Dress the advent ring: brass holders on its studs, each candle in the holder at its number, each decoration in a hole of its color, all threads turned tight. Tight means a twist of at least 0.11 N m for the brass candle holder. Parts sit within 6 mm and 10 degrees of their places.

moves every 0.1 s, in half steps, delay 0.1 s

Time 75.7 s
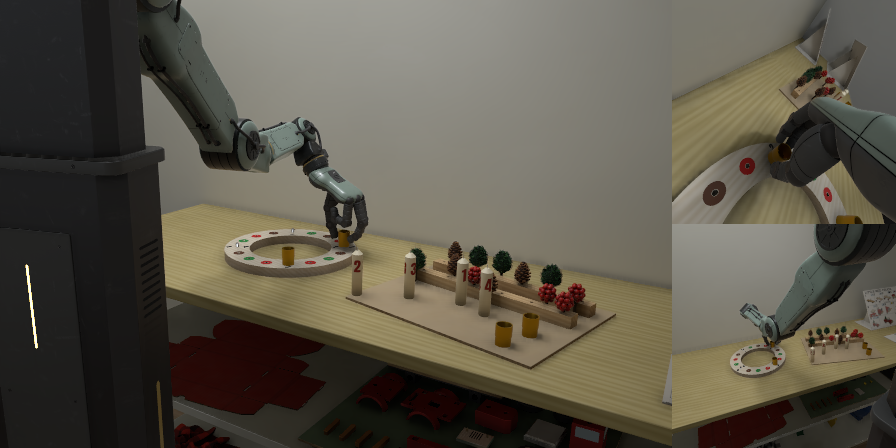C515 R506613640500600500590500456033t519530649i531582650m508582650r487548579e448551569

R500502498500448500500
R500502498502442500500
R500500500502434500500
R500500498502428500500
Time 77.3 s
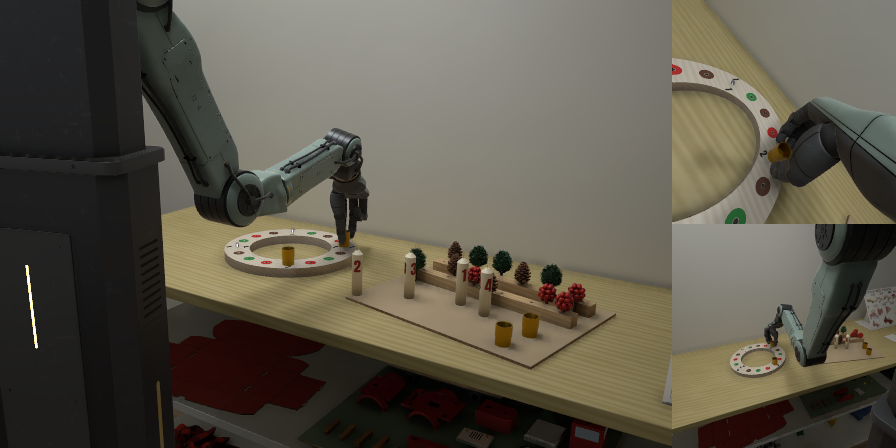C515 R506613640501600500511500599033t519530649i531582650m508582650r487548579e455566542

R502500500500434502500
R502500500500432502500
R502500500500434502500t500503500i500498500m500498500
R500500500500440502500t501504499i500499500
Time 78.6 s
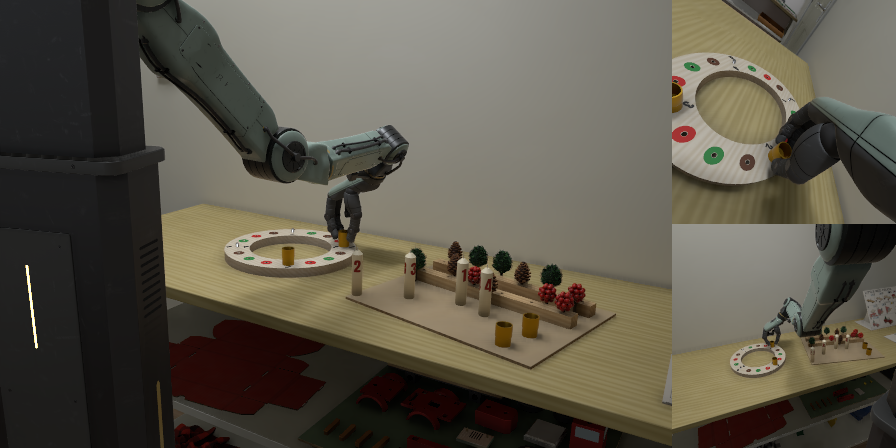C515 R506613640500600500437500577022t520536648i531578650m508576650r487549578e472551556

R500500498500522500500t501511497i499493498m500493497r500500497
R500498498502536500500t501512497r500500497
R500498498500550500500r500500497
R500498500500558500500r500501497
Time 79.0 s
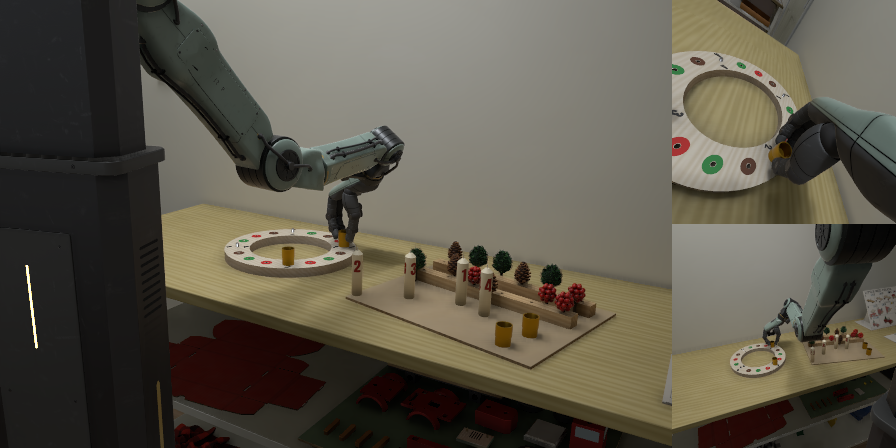C515 R506613640500600500454500589021t519537648i531578650m508576649r487549574e466558550

R500500500500562500500r500501497
R500500500500566498500
R500500500500568498500r500501497
R500498500500566500500
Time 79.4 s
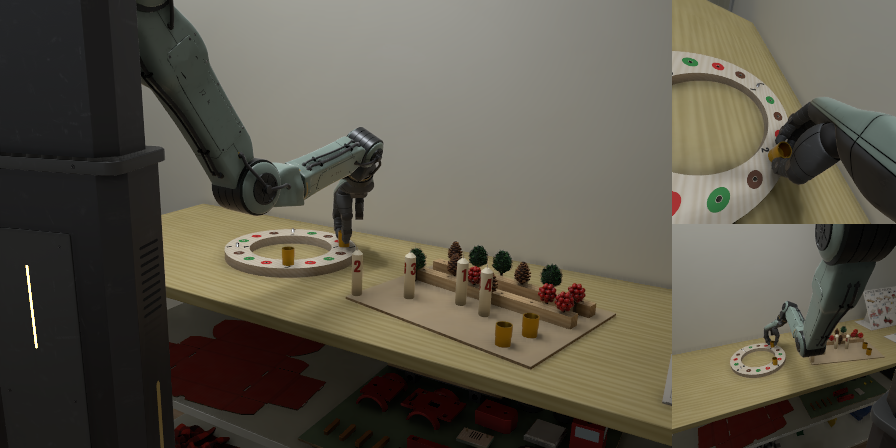C515 R506613640500600500501500600021t520537648i531577650m508576649r487549570e456566542

R500498502500564500500
R500500502500562498500r500502498
R500500500500562498500
R500498500500560500500
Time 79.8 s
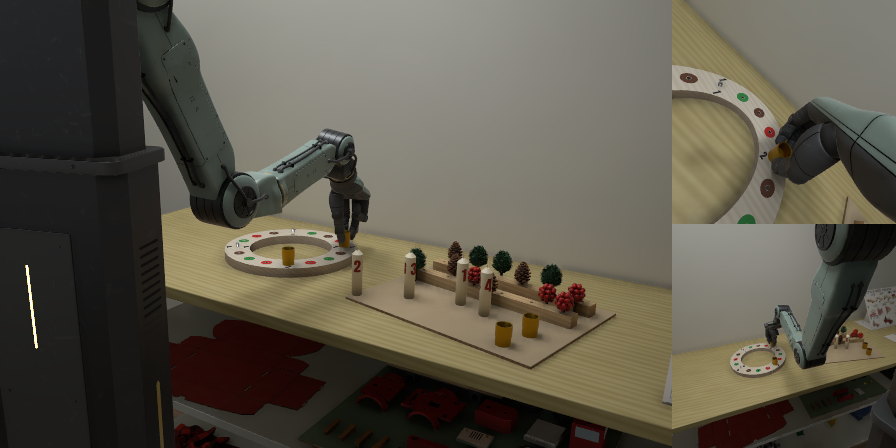C515 R506613640500600500548500588021t519536648i531577649m508576649r487552567e448569540

R500500502500560500500
R500500502500562498500
R500498502498564498500
R500500502498564500500
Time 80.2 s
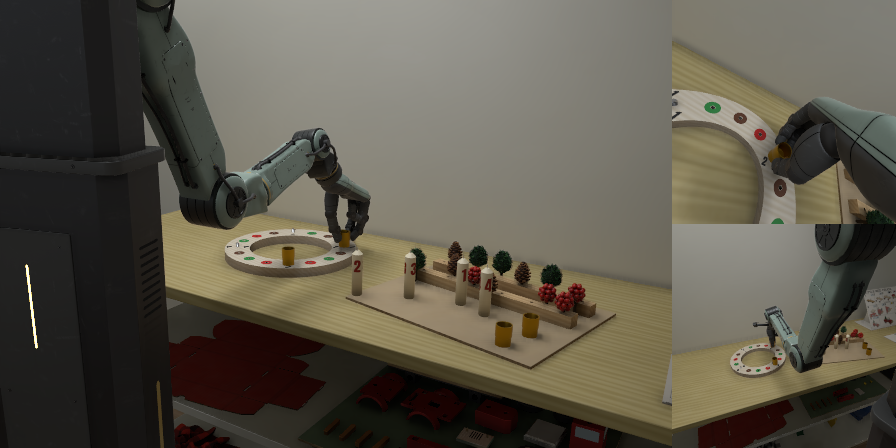C515 R506613640500600501582500557021t519536648i531577649m508576649r487552567e445568544

R500500502500566500500
R500498502500570500500
R500498502498570500500
R500500502498566502500
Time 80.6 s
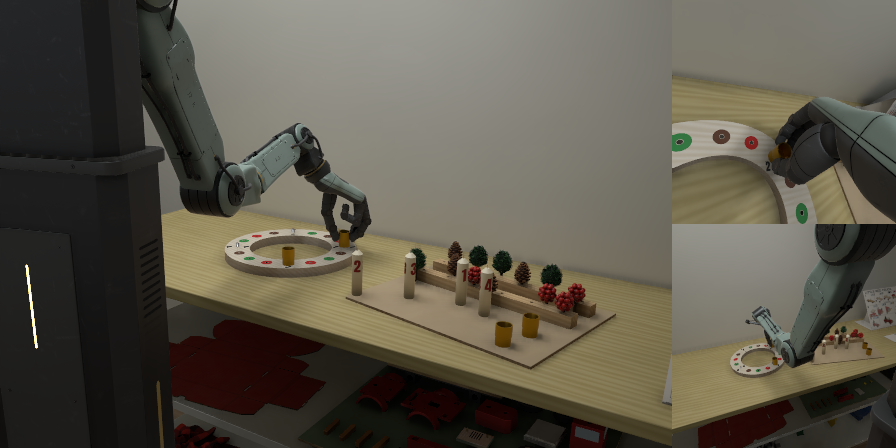C515 R506613640500600501600500509021t519536648i530576649m508576649r487552567e444563554

R500498502498562502500t502514496
R500498502498558500500
R500498502498548500500
R500498500500534502500
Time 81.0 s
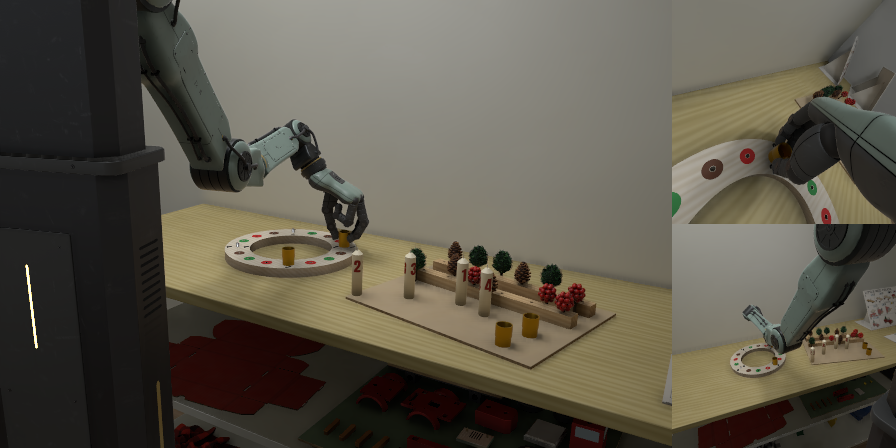C515 R506613640501600500593499464021t518536648i530576649m508576649r487552567e447554567

R500498500500522502500t502508498i500497499m500496499
R502498498498512502500t500501500i500499500m500499500
R502498498500506502500t500499500i500501500m500501500
hold
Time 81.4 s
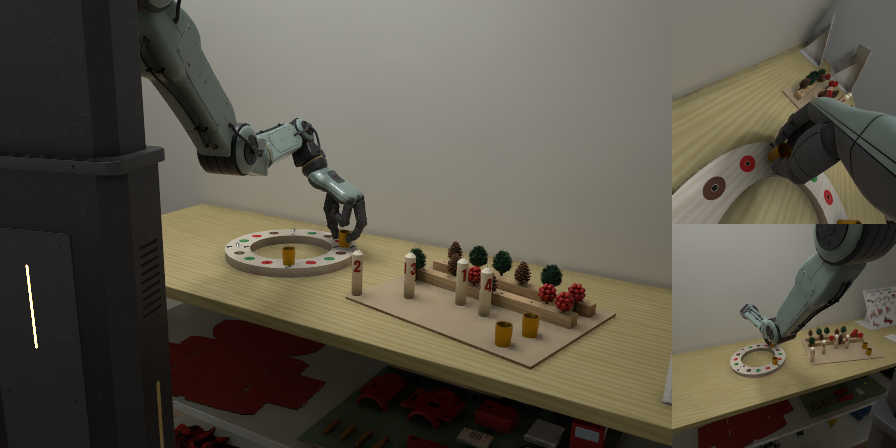C515 R506613640500600500587500451023t518535648i531577650m508576650r487552567e448550571

R500500500500500500500t500500499i500501500m500501500
Ri500502500m500501500
Rt500498500i500503500m500503500
Ri500502500
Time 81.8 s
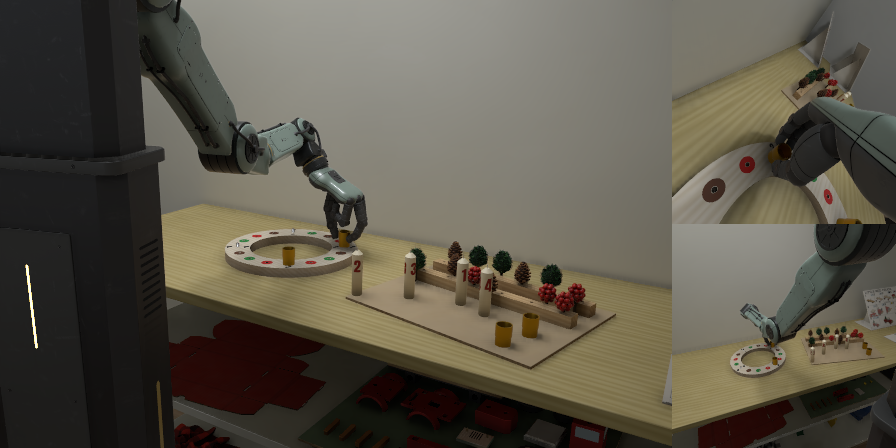C515 R506613640500600500587500451026t518533648i531578649m508578650r487552567e448550571

R500500500500496500500
R500500500500486500500t501499500i500501500m500502500r500498504
R498500498500474500500t501499500m500502500r500498506
R498500498500464500500i500502500r500499506
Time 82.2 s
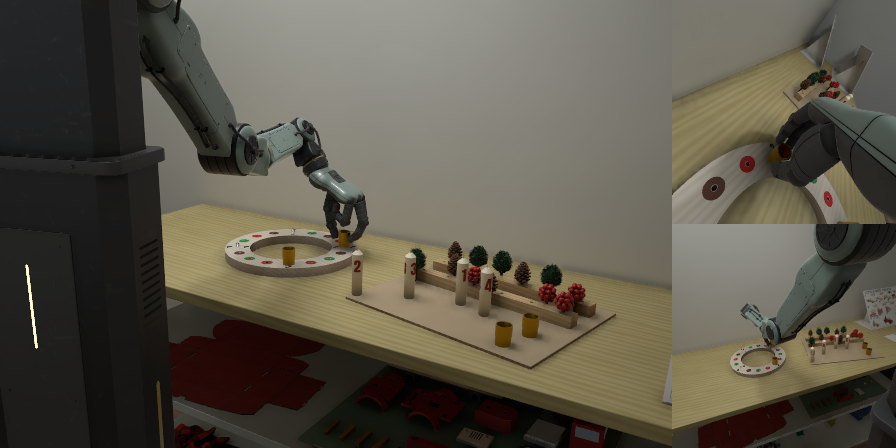C515 R506613641500600500590500457030t518531648i531580649m508581650r487551569e447553567

R498500500500456500500r500499507
R498500500500446500500r500499506
R500502500500438500500r500498505
R500502498502432500500
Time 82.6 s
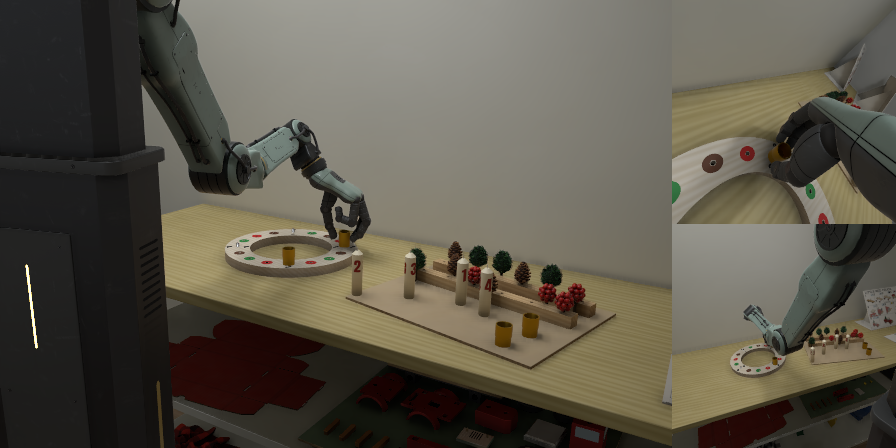C515 R505613640500600500600500493032t519531648i531582649m508582650r487549578e445562556

R500500498502430500500
R500500498502430500500
R502500498502432500500
R502500498502436500500
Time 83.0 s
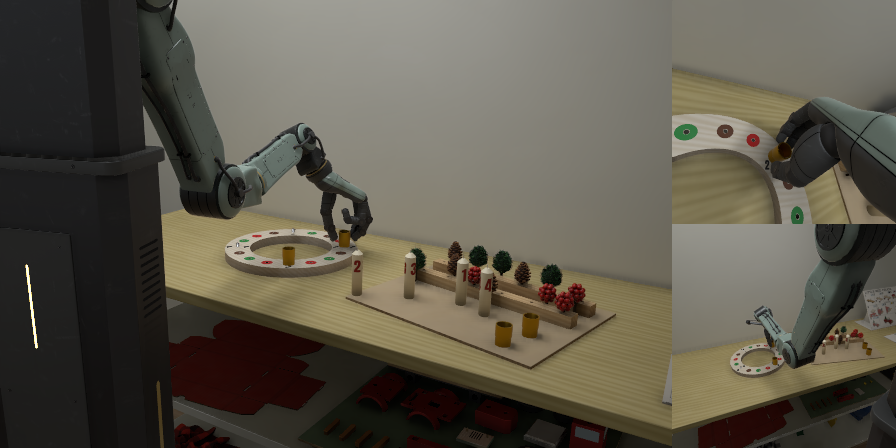C515 R506613640500600500590500544032t519531648i531582649m508582650r487548579e445568545

R500500498500438500500
R500500500500438500500
R500502500502438500500
R502502498502438502500
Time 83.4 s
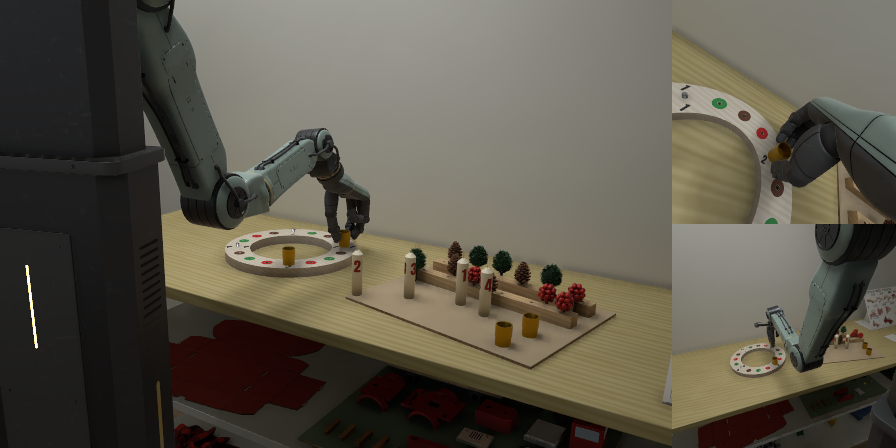C515 R506613640501600499559500581032t519531648i531582649m508582650r487548579e448569540

R502502498500438502500
R502500500500438502500
R502498500502438502500
R502500500502436502500
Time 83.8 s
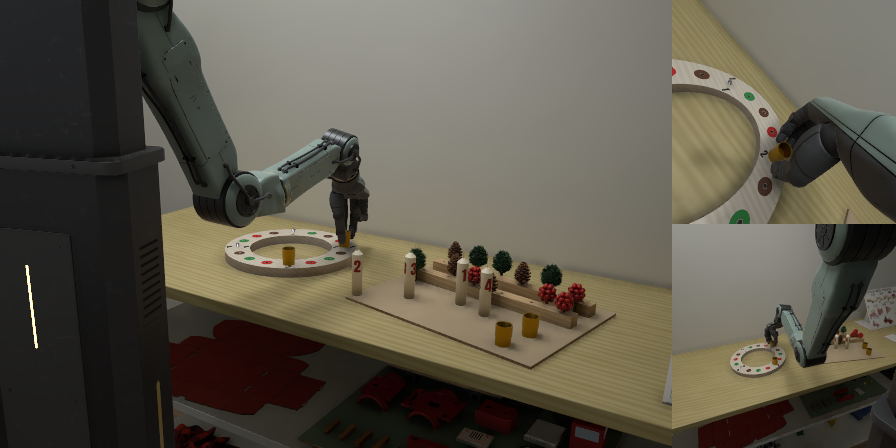C515 R506613640501600500516500599032t519531648i531582649m508582650r487548579e455566542

R502500500500434502500
R500500500500436502500
R500500500500438500500t501501500m500498500
R500498500500442500500t501500500i500501500m500499500
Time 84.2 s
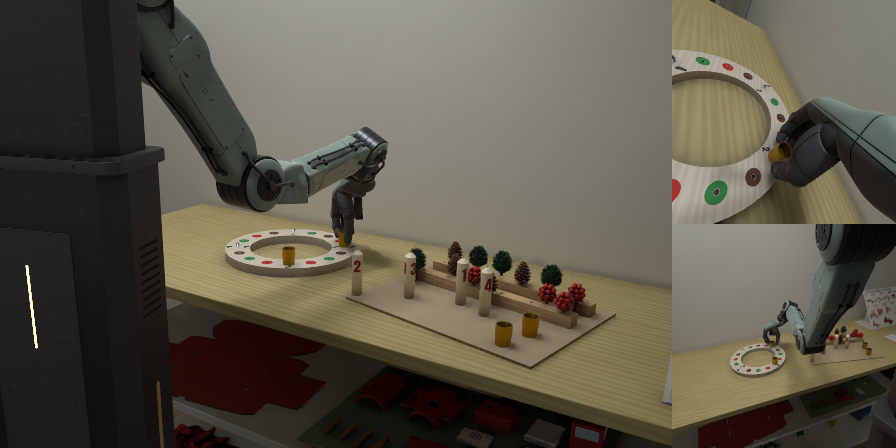C515 R506613640500600500467500595032t519531648i531582649m508582650r487548579e465559549

R502498500500450502500t501504499i500499500m500498499r500501499
R502498500500464502500t500500501i500500501m500499500r500500501
R500498500500478500500t500503500i500496500m500496500r500500501
Rt500502501i500496500
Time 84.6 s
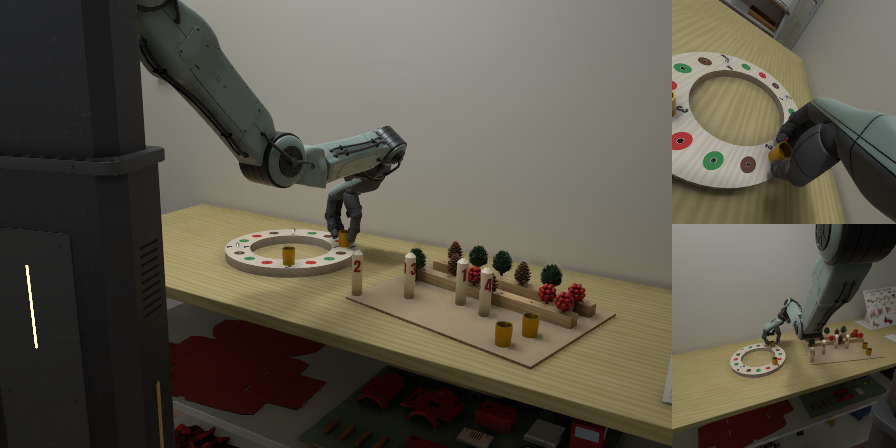C515 R506613640500600501438499578030t520532648i531582650m508580649r487548579e472551556

R498500498498498500500t500504500i500494500m500495500
Rt500504500m500501500
Rt500504500i500499500
R500502498500502500500t500504499i499498499m500497499r500500499
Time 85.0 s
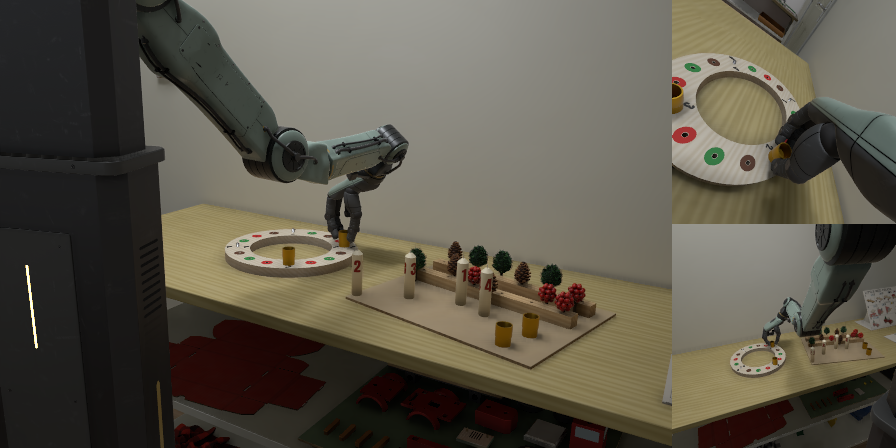C515 R506612640500600500436500577023t520536649i531577650m508578650r487548580e472550556

R500502500500510500500t501508497i499495498m500493498r500500497
R500500500500520500500t501509497i499494498m499492498r500500496
R500500500500534500500t501510498r500500496
R500500498500548500500t501511497i499494498r500500496
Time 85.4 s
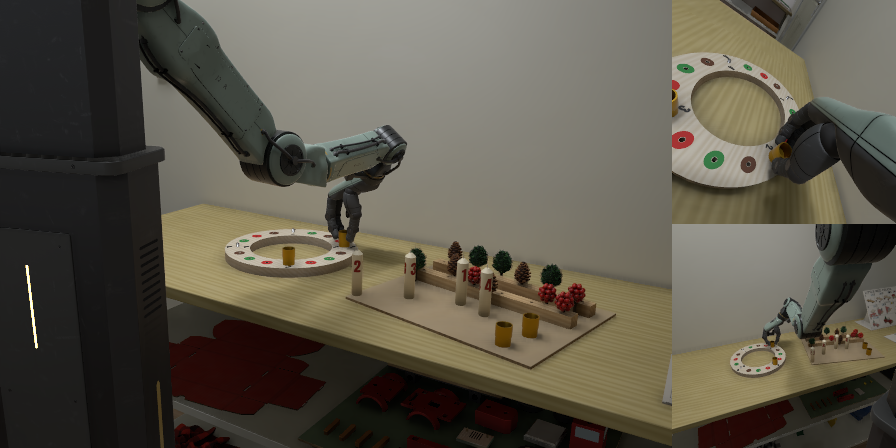C515 R506613640500600500445500584021t520537648i531577650m508577650r487548576e469555553

R500500498500556500500t501513496i499493498m500493497r500500497
R500500500500562500500t501513496m500492497r500500497
R500500500500566500500r500501497
R500500500500568498500r500501497
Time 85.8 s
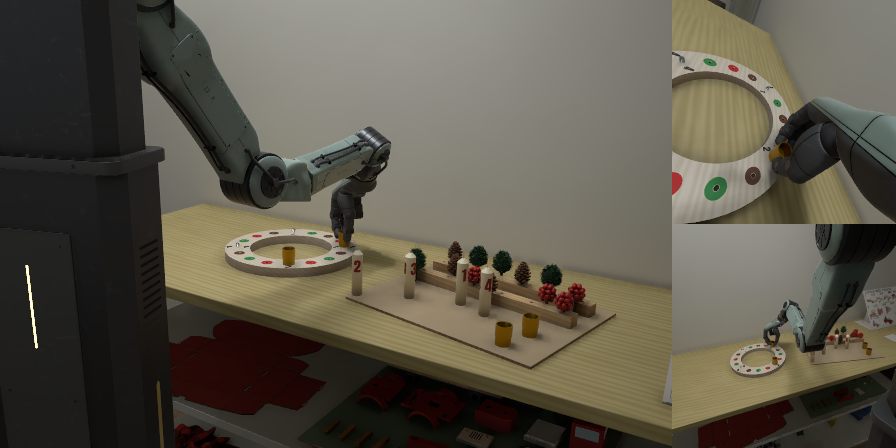C515 R506613640499600500486500599021t520537648i531577649m508577650r487548572e459564544

R500500500500566498500
R500500500500564498500r500501497
R500500500500562500500
R500500500500562500500
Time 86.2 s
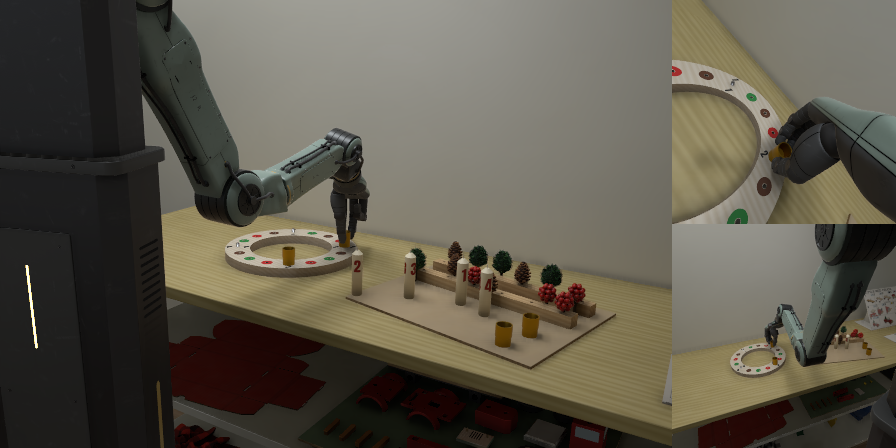C515 R506613640500600500535500594021t520537648i531577649m508576650r487550569e450568540

R500500500500560500500r499502499
R500500500500560500500
R500500500498562500500
R500500500498562500500
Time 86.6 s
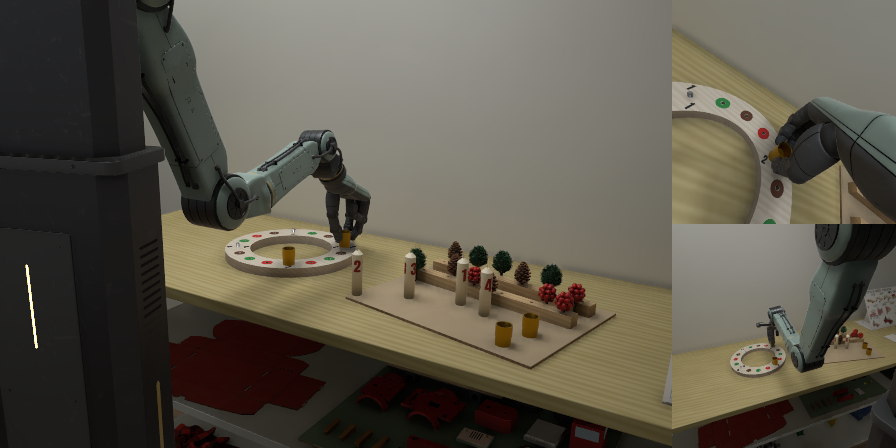C515 R506613640499600501573500568021t520537648i531577649m508576650r486552567e446569542

R500500500498564498500
R500500500498566498500
R500500500500568500500
R500500500500570500500
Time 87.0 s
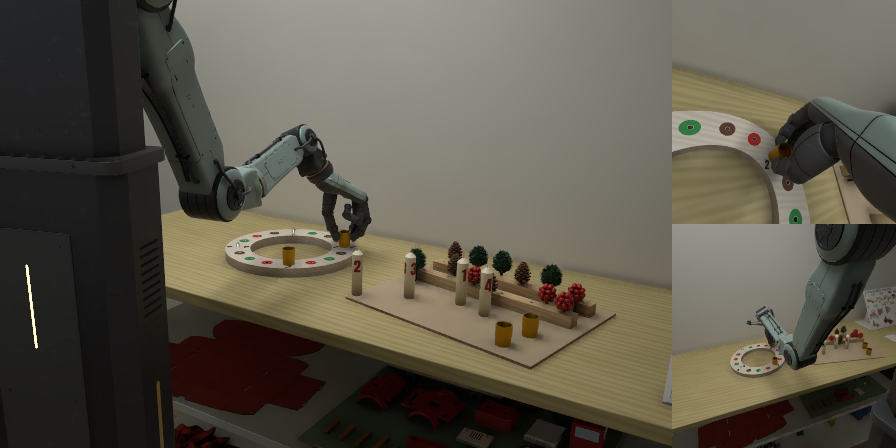C515 R506613640500600500597500525021t520537648i531576649m508576650r486552567e444565551

R500500502498568500500
R500498502498564500500
R500498500500558500500
R500498500500550500500
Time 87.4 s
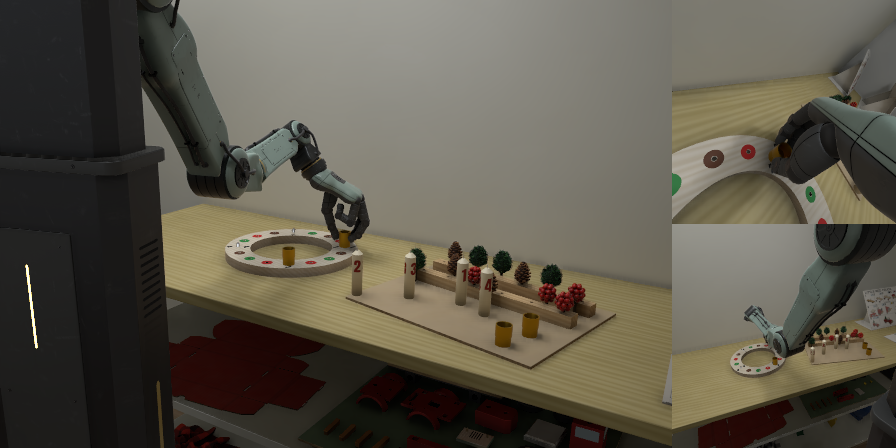C515 R506613640500600500597500475021t520537648i531576649m508576650r486552567e446556564

R500498500500536502500
R500500500500524502500t499509498i499495499m500495498
R500498500500512500500t500503500i500499500m500498500
R498498500500506500500t500499500i500501500m500501500
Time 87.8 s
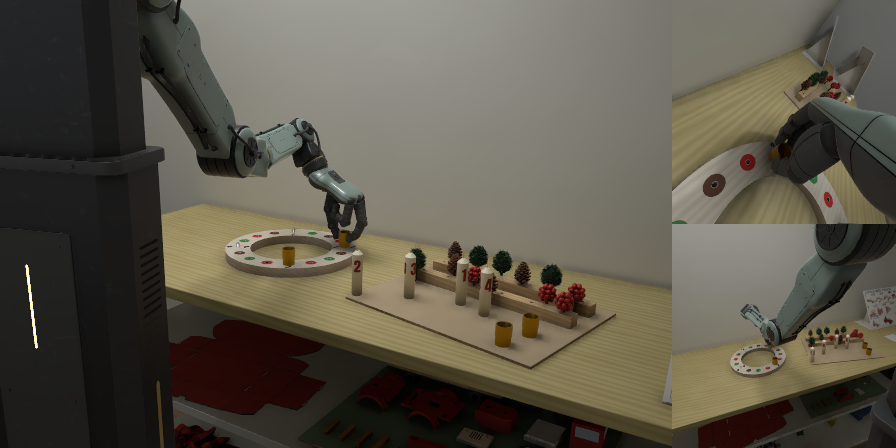C515 R506613641500600500588500452021t519536648i531576650m508576650r486552567e448550570

R498500500
Ri500501500
Rt500499500i500501500m500501500
Rt500497500i500503500m500503500
Rt500496500i500503500m500504500
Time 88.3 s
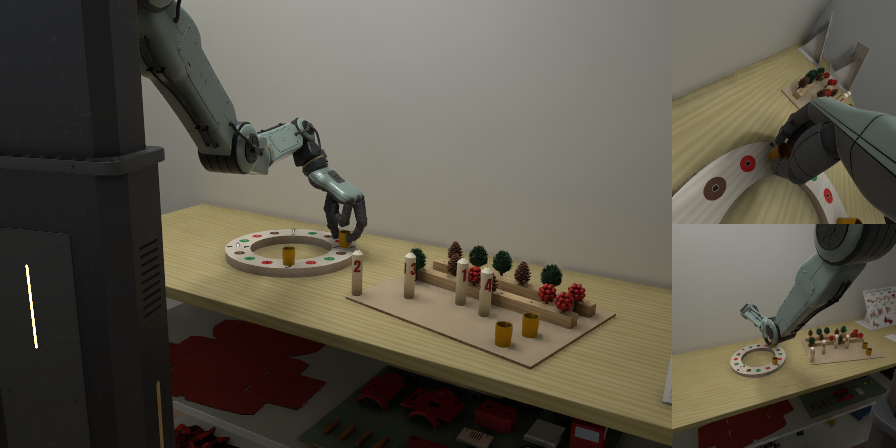C515 R506613640500600500587500450025t520535648i531579650m508579650r486552567e448550571

Rt500497500r500499501
R502500500500494500500r500498506
R502500500500484500500r501497508
R500500498500474500500t500499500r501497508
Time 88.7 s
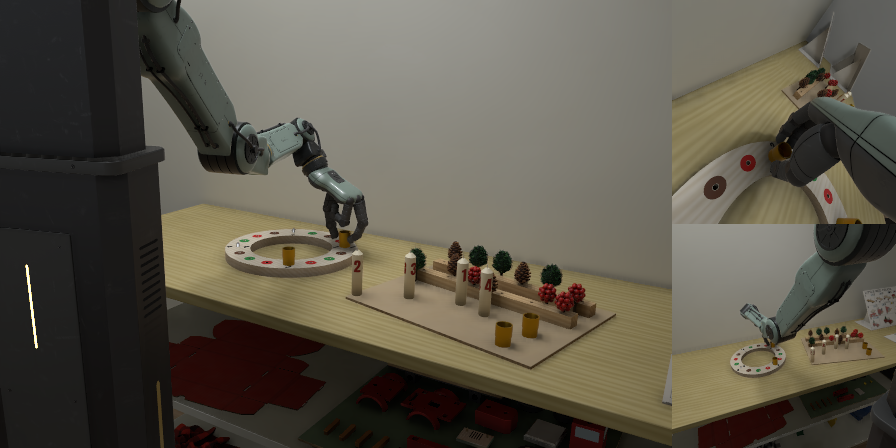C515 R506613641500600500589500454032t520531648i531581650m508582650r486550571e448551569

R500500498500464500500r500499506
R500500498500454500500r500500504
R500500500500446500500
R500500500500438500500
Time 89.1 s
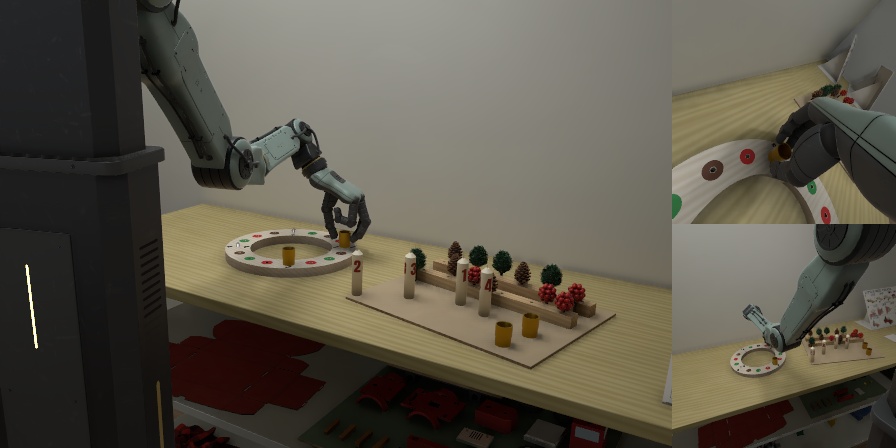C515 R506613640499600500598500482032t519531648i531581650m508582650r486548579e445560559

R500500498502432500500r500500501
R500500498502430500500
R500500498502430500500
R500500498502432500500
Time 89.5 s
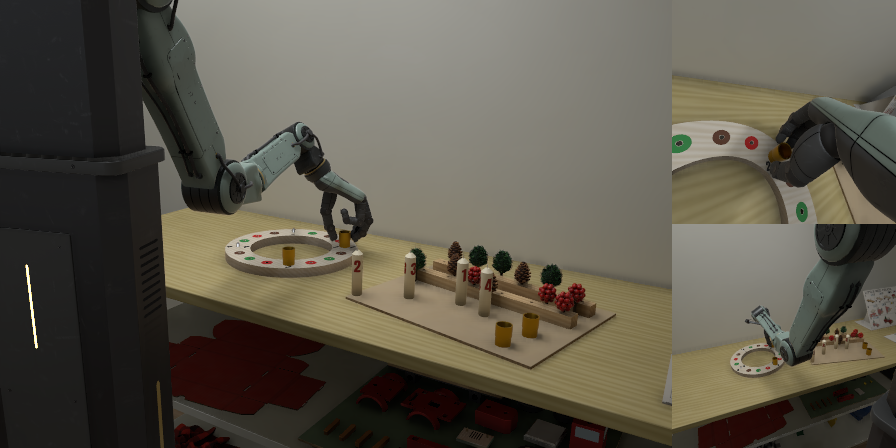C515 R506613640500600499594501533032t519531648i531581650m508582650r487548580e445567547

R500502498502436500500
R500502500502438500500
R500500500502438500500
R500500498500438500500
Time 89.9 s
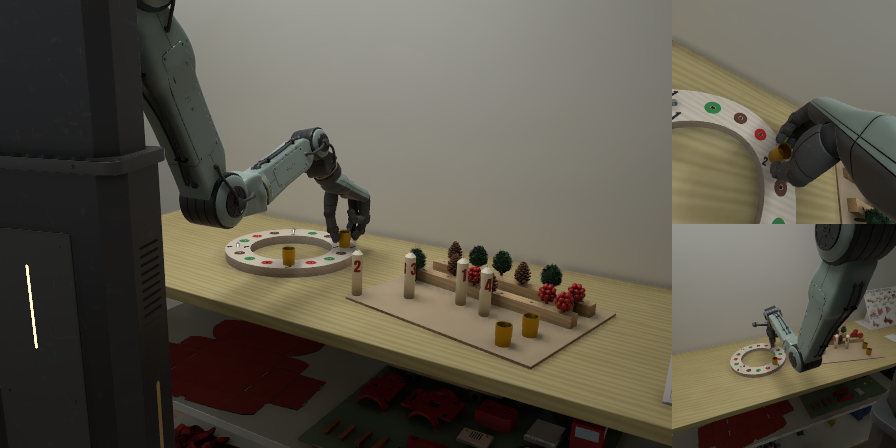C515 R506613640500600500567500574032t519531648i531581650m508582650r487548580e447569541

R502500498500438500500
R502500500502438502500
R502502500502438502500
R502500500500438502500
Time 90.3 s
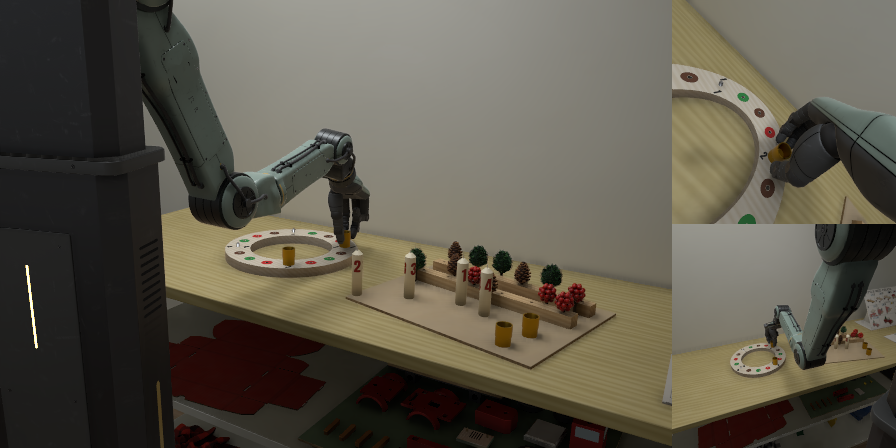C515 R506613640501600500526500597032t519531648i531581650m508582650r487548580e453567541

R500500500500436502500
R500498500500434502500
R502500500500434502500
R502500500500438502500t500502500i500498500m500498500
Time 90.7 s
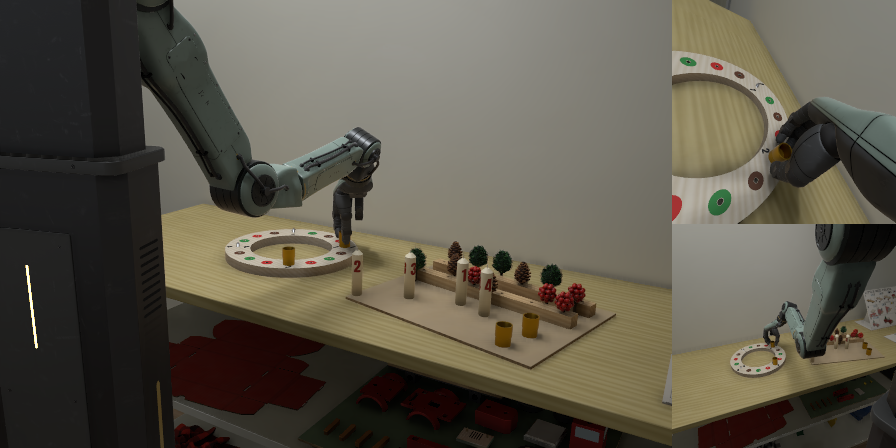C515 R506613640500600500477500597032t519531648i531581650m508582650r487548580e463560547

R500500500500444502500i499499500
R500498500500452500500t500499500m500499500
R502498500500466500500t500502500i500497500m500497500
R500498500500480500500t500504500i500496500m500495500
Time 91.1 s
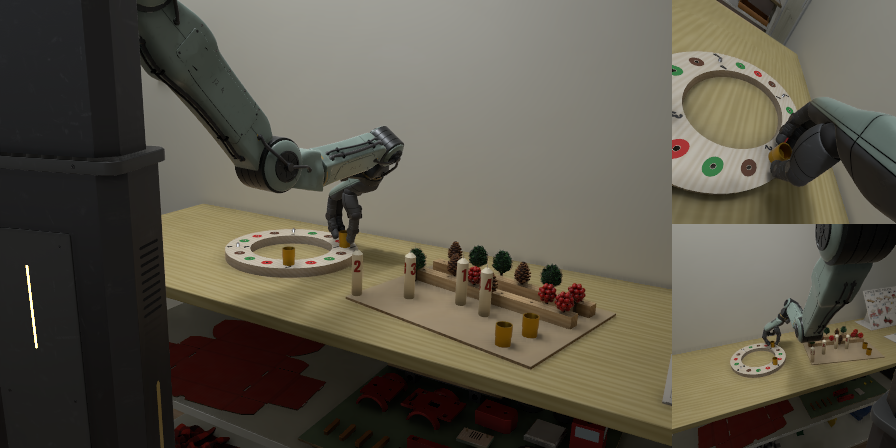C515 R506613640500600501441500581030t520531648i530580650m508580650r487548580e471552555

R500498498500490500500t500504500i500495500m500495500
Rt500504500i500495500m500495500
Rt500501500i500499500m500499499
Rt500507499i499497499m500496498r500500498
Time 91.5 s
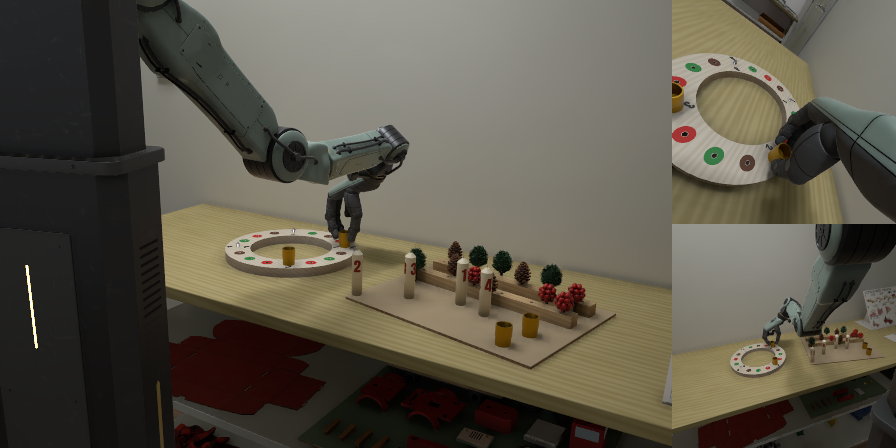C515 R506612640500600501436500577023t520534649i531576650m508576651r487548580e472550556

R500502500500504500500t501512497i499494498m500494497r500500496
R500502500500512500500t501514496i499493498m500493497
R500500500498522500500t501515496i499492498m500491497r500500496
R500500500500536500500r500500497
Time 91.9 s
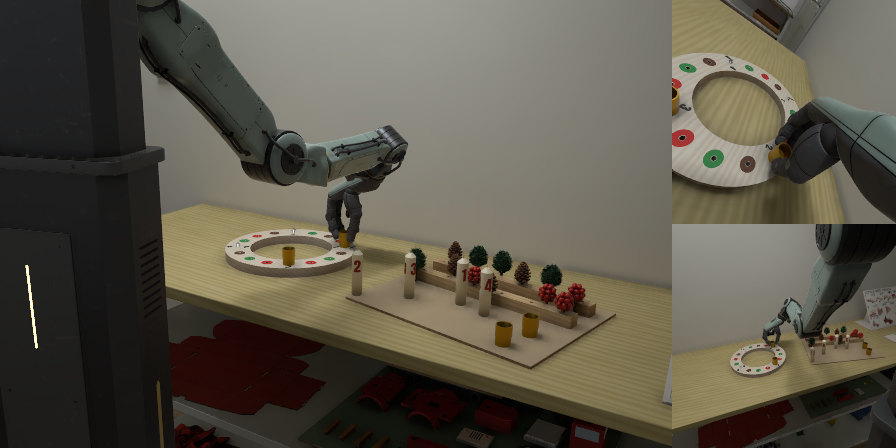C515 R506613640500600500443500582021t519536648i531576650m508576650r487549575e470553554

R500500500500548500500r500500497
R500500498500556500500r500501497
R498500500500562500500
R498500500500566500500r500501497
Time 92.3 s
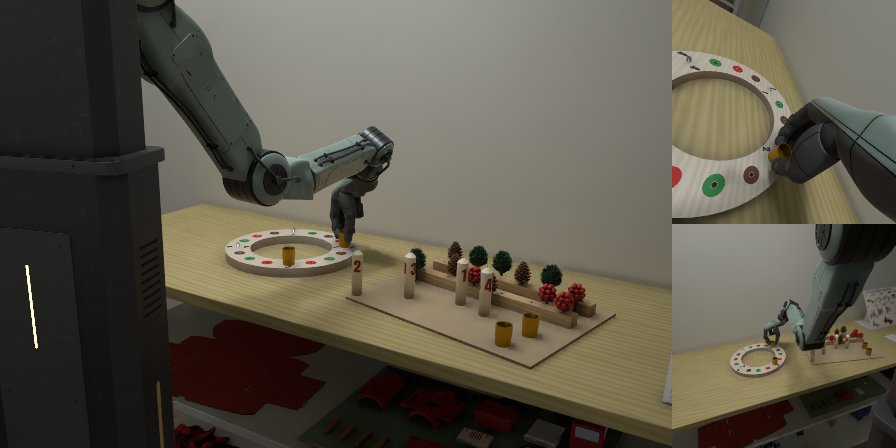C515 R506613640499600500481500598021t519536648i531576650m508576650r487549571e462562546

R498502500500568498500
R498500500500566498500t502514496r500501497
R498500500500564500500
R498502500500562500500
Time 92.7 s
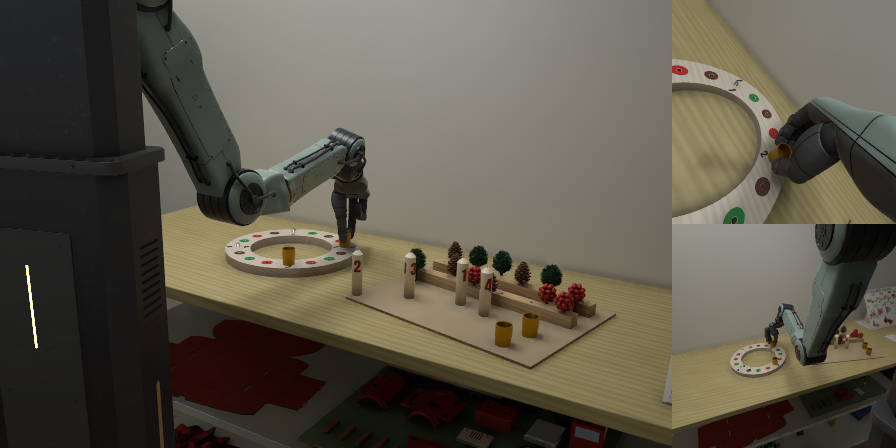C515 R506613640499600500531500595021t519536648i531576650m508576650r486550568e452568541

R498500500498560498500r500501499
R498500500498560498500
R498500502498560500500
R498500502500560500500
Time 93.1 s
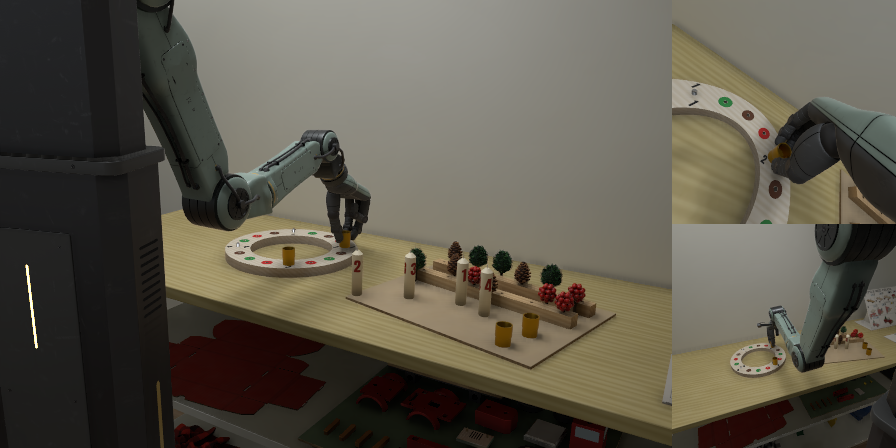C515 R506613640499600500574500567021t520536648i531576650m508576650r486551567e446569541

R498500502500562500500
R498500502498564500500
R498500502498566500500
R498500502498570500500
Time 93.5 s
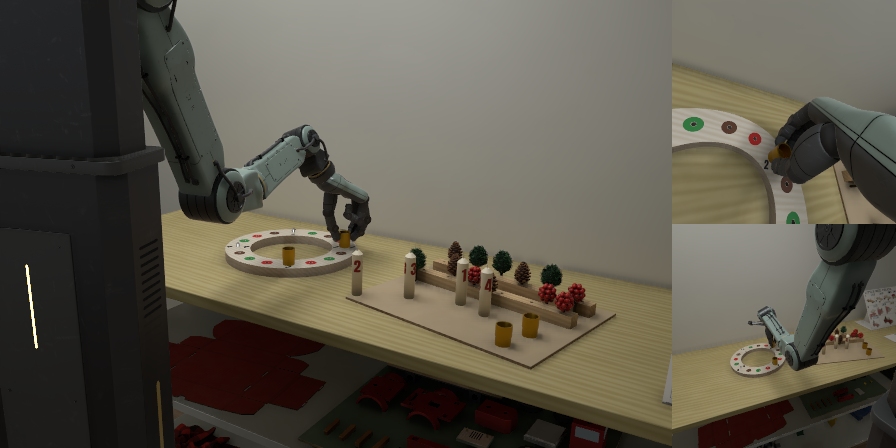C515 R506613640500600501597500524021t520536648i531576650m508575650r486551567e444567548

R498500502498570500500
R498500502498568502500
R498500502498564502500
R498500502496558501500
